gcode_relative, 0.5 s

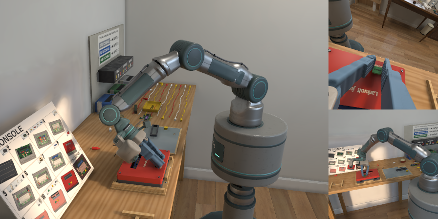R 513 311 66, -69 32 -65, 37 93 6, 20. Base. Camera 745 1328 660, -22 -91 -35, -98 22 4

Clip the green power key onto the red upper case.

G91 G1 X3.1 Y-0.8 Z7.2 A-0.2 B0.2 C0.0 S35.2
